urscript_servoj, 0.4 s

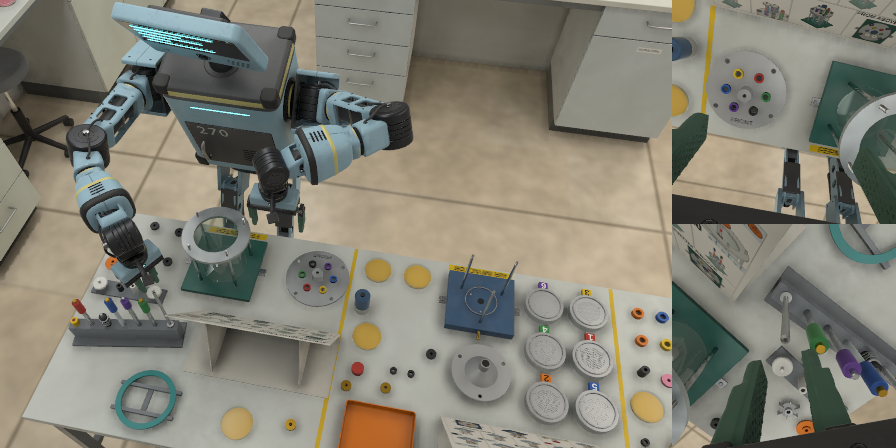R joints 115 7 -100 54 103 -89 -15, 596 -67 287, -1 0 -100, 86 -50 -1, 28. L joints 144 48 -113 112 -64 87 -122, 415 234 384, 0 0 -100, 0 -100 0, 110. Torso joints 485. Base. Camera 1214 542 1539, -58 -11 -81, -20 98 0
servoj([1.9986, 0.1303, -1.7411, 0.9352, 1.8003, -1.5527, -0.2564]) # right
rq_move(190) # right
servoj([2.5187, 0.8353, -1.9772, 1.9461, -1.1172, 1.5243, -2.1303]) # left
rq_move(0) # left
set_torso([0.485])
set_base([0.000, 0.000, 0.0000])

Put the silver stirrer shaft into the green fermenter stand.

servoj([1.9779, 0.0802, -1.7396, 0.8391, 1.7899, -1.5499, -0.3001]) # right
servoj([2.4715, 0.9933, -2.0714, 2.0975, -1.2548, 1.4488, -2.1399]) # left
set_torso([0.486])
set_base([0.000, 0.000, -0.0002])
